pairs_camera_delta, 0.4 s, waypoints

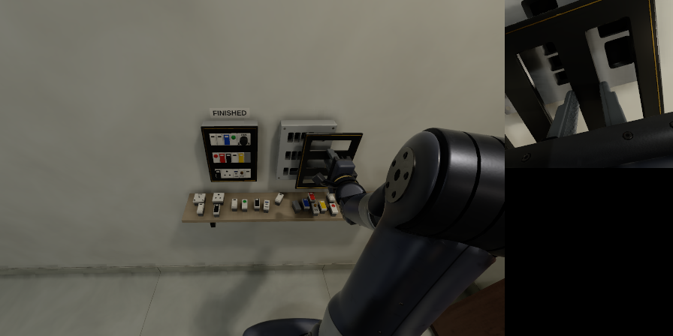R 260 -38 669, -2 -63 77, 0 -77 -63, 28. Base. Camera 1459, 0 -77 -64

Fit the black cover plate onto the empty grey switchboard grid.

position x=-67 y=-14 z=+1 rotation rx=+0.0 ry=+0.0 rz=-0.2 grip=-10 | base forward=+0 left=+0 turn_left=+0.0
